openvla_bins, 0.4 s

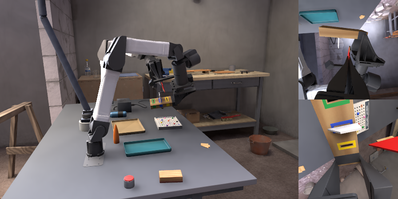R 124 -1 1066, 24 75 62, -9 -62 78, 50. L 61 -74 1105, 26 60 -75, 95 -32 8, 1. Camera 404, -3 -97 -23

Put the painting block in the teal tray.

119 117 144 131 108 115 134 130 131 121 112 125 147 0
